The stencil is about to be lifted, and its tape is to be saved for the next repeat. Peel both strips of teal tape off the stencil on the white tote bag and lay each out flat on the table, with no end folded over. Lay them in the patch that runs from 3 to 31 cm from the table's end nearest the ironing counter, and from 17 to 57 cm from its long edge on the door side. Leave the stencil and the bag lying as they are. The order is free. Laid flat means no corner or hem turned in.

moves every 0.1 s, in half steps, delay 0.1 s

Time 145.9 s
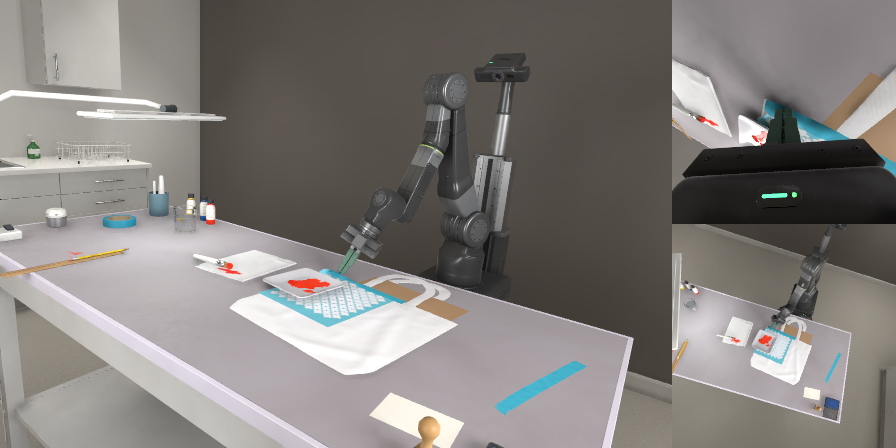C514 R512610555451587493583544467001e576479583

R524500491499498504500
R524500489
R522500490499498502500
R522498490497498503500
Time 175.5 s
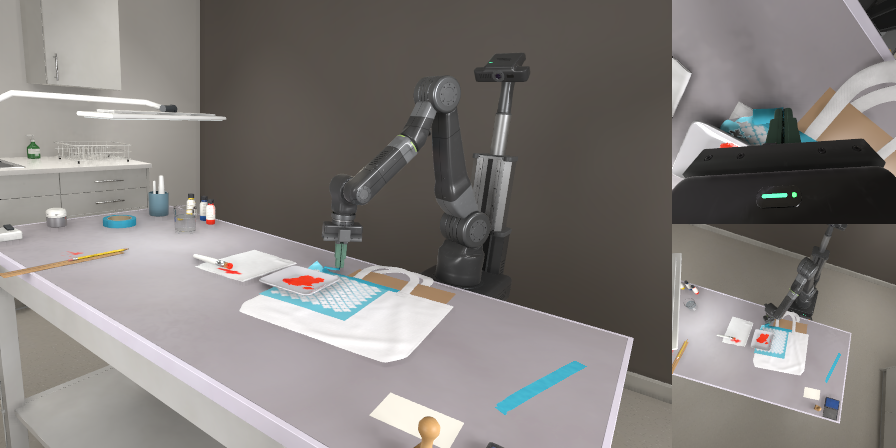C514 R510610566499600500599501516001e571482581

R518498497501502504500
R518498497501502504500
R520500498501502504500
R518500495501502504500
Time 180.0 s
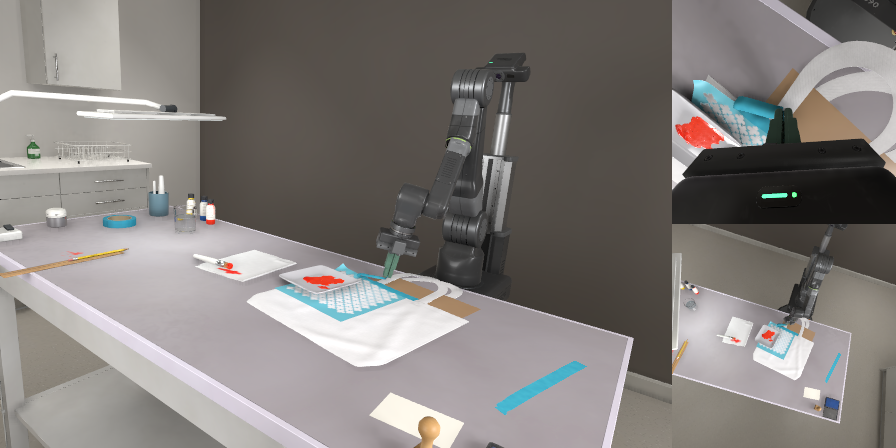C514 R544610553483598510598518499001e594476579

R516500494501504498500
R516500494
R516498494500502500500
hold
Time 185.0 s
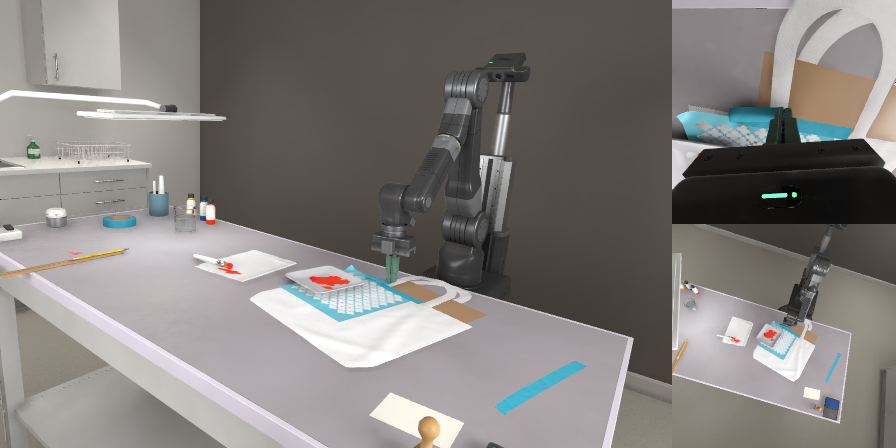C514 R546610545505600499584495446001e589477577

R500500500496504499500
R500500500499504498500
R499500498499506498500
R499500498498506499500
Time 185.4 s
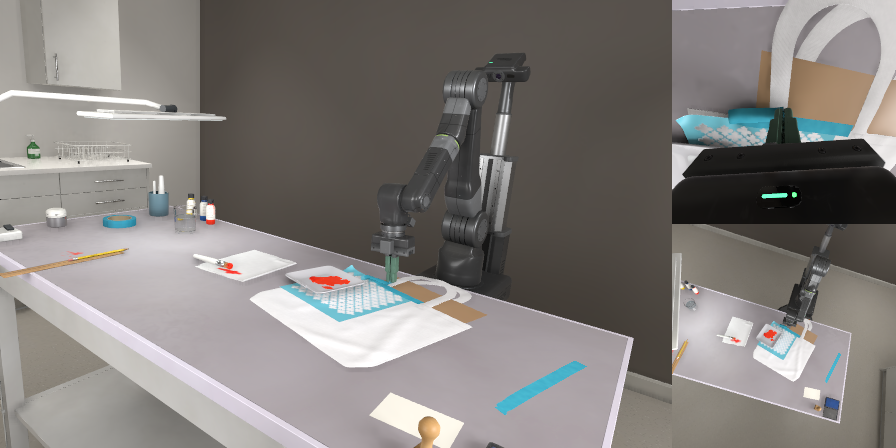C514 R546610544507600497582493443001e588478577

R501500498498504499500
hold
hold
hold
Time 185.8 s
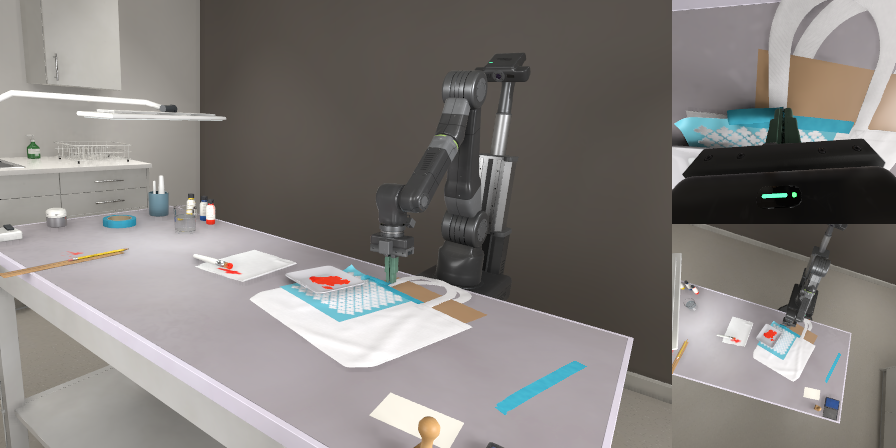C514 R545611544507600496580492441001e588478577

hold
hold
R499500502
hold
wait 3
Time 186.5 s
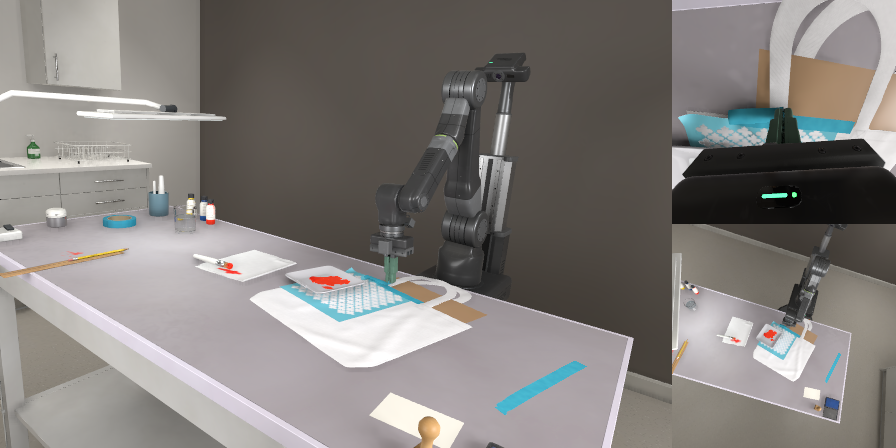C514 R545611544507600496580492441001e588478577

hold
R502502501
R502504501
R502504501
R502504501
R500504500
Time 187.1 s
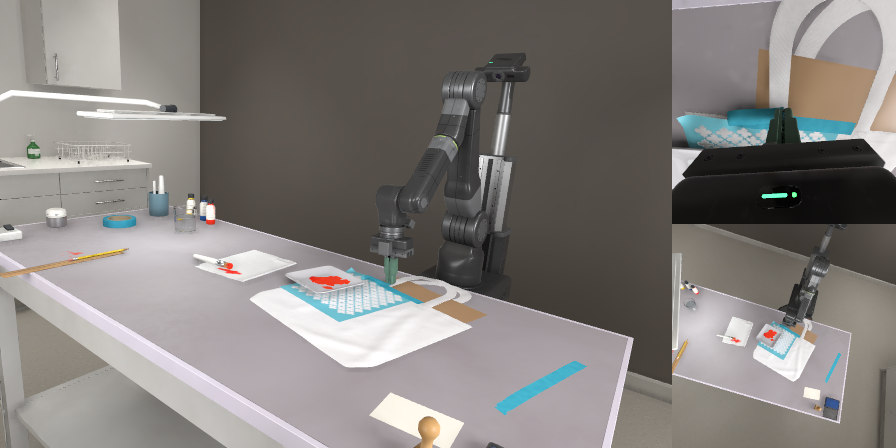C514 R545612544507600496580492441001e587478576

R500504500
R502504501
R502504501
R502504501
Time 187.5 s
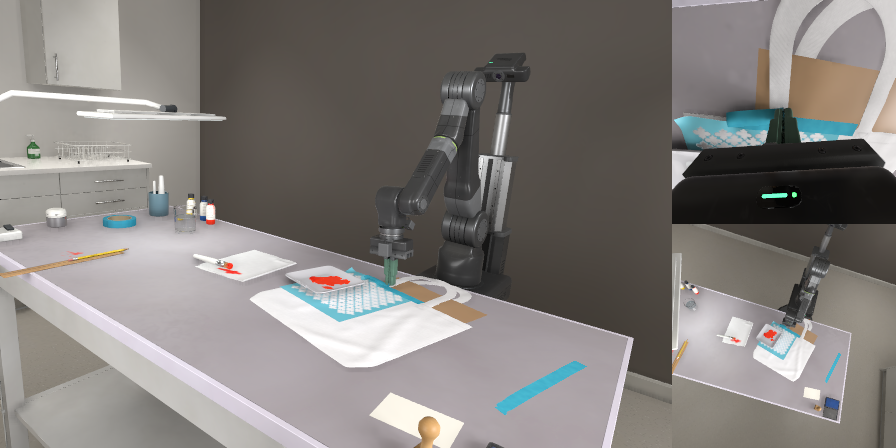C514 R545612544507600496580492441001e587478575

R502506501
R502508501
R502498501
hold
hold
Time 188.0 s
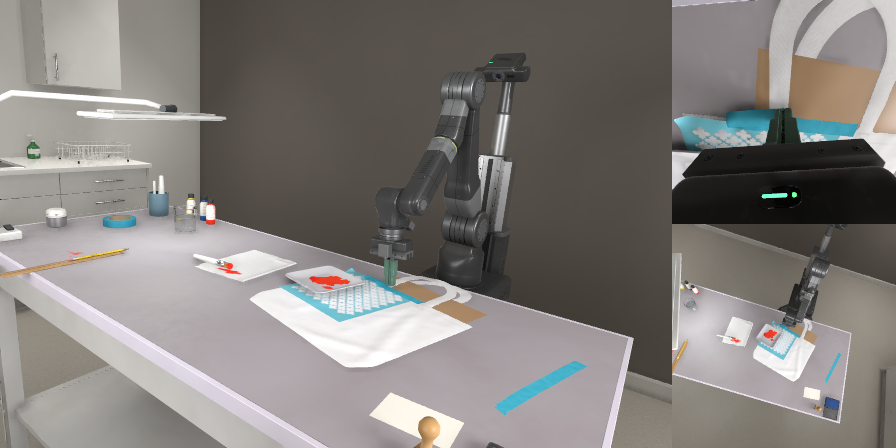C514 R545612544507600496580492441001e587478576

hold
hold
hold
R500498500499502502500
R500496500501502502500
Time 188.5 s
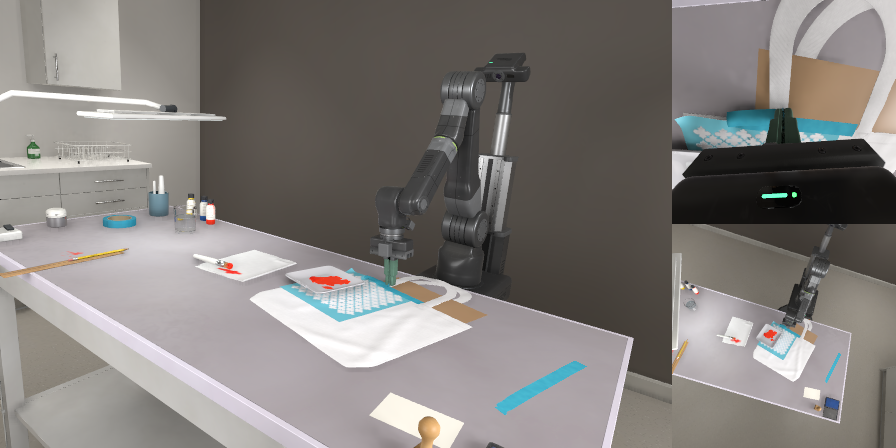C514 R545612544507600496580492441001e587478575

R502496501503500505500
R502496501503500505500
R502496501503500505500
R502496501503500503500
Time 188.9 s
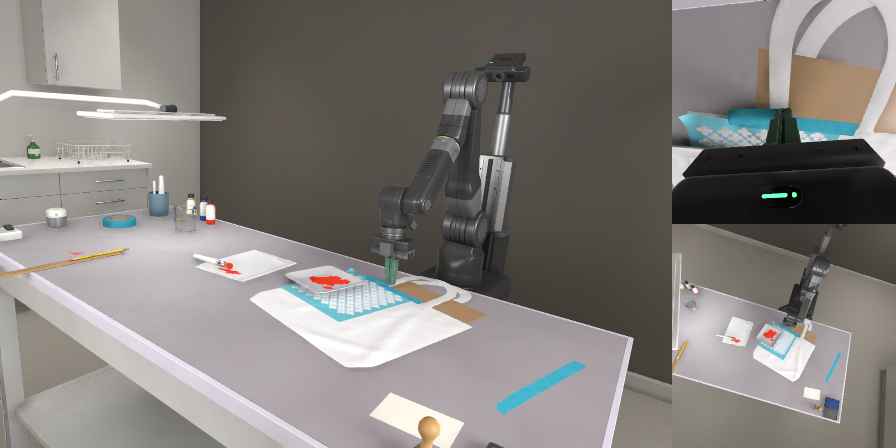C514 R545612544503600498580496440001e588478576

R502494501505500506500
hold
R502496501503500505500
R502496501503500505500
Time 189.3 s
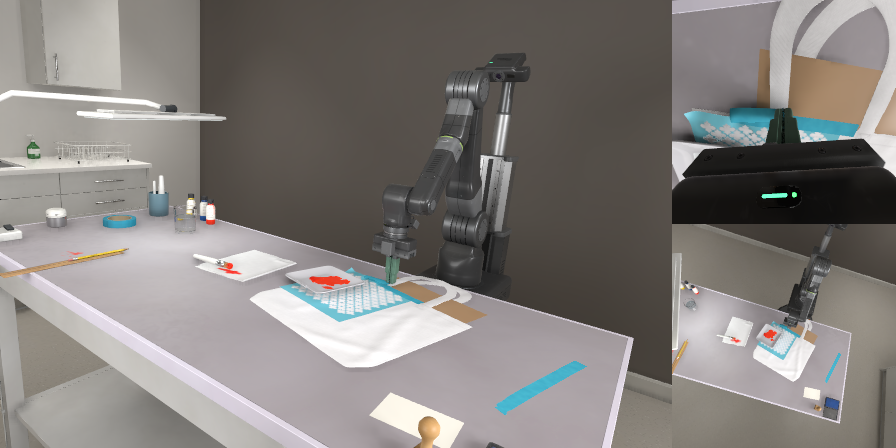C514 R545611544500600500580501440001e590477576

R502494501503500505500
R500496500503502505500
R500496500503502505500
R502496501503500503500
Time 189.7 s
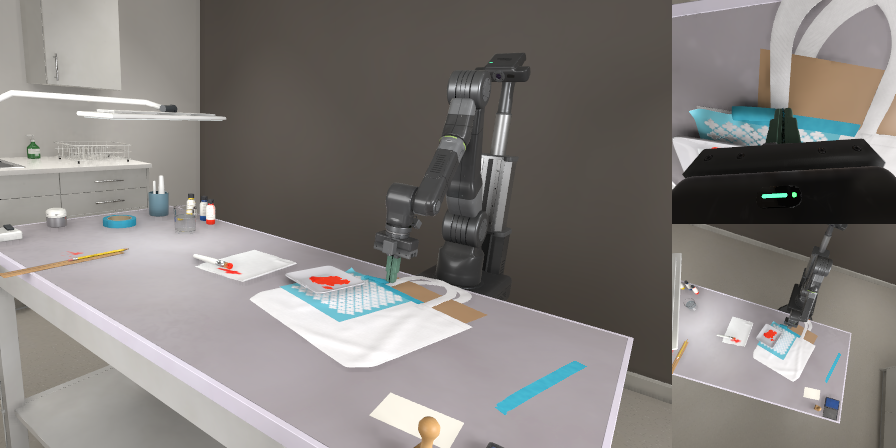C514 R545610544496600503580505440001e591477576

R502494501503500503500
R502496501503500505500
R502498501
hold
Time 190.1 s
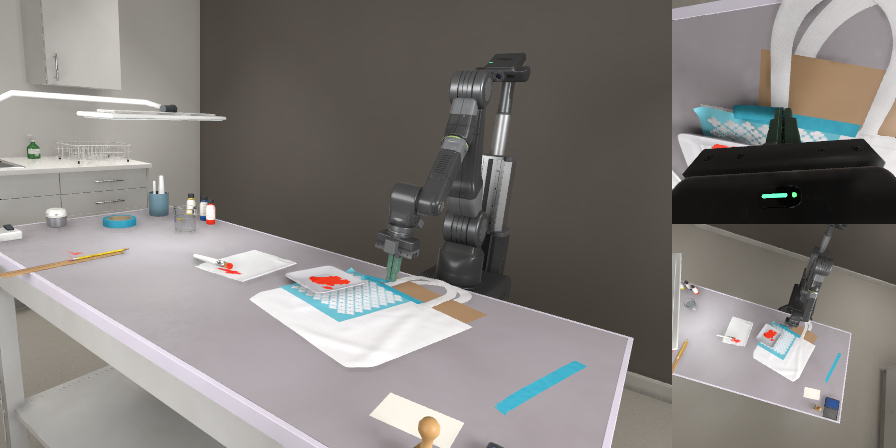C514 R545609544493600505580508440001e592477576

R500498500
hold
R502500501502500501540
R507500496502500501540
R516500490500500500540
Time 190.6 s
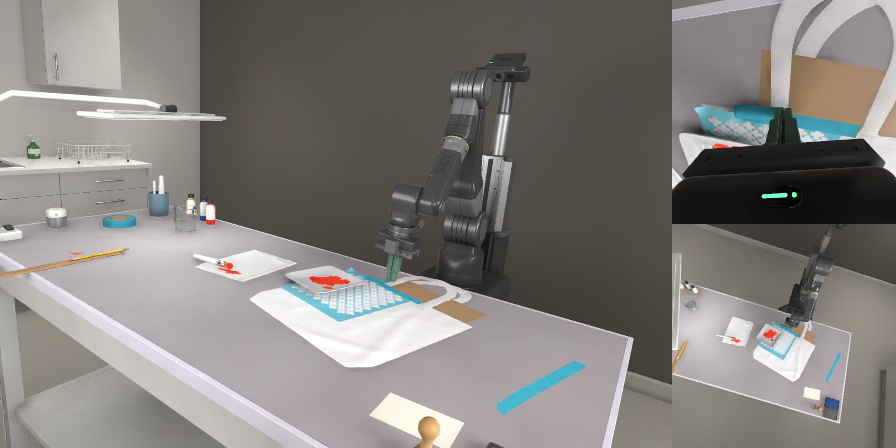C514 R546609543493600506580509440001e592477576

R521500487500500500540
R526502485500500500540
R526502483500500500540
R526502483498500499540
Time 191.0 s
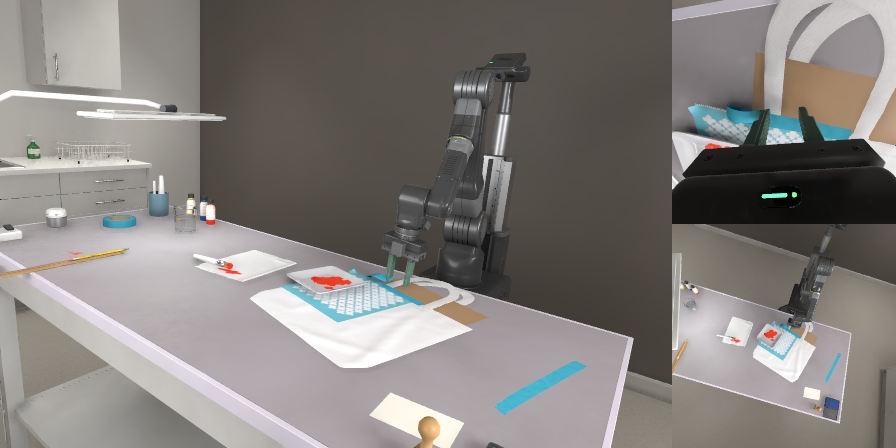C514 R550610540493600506580509440041e594477575

R526502483498500499540
R526502483500500500540
R518502489500500500540
R508500494
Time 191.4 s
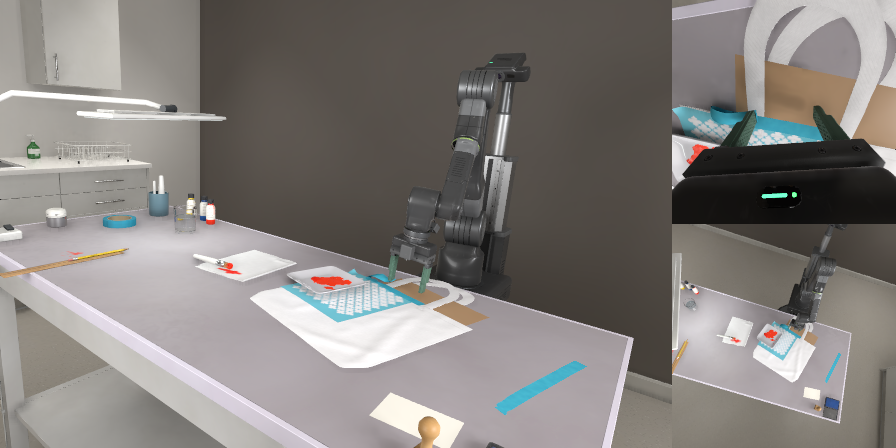C514 R555610537493600505580509440093e596477574

hold
hold
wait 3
R502502501
hold
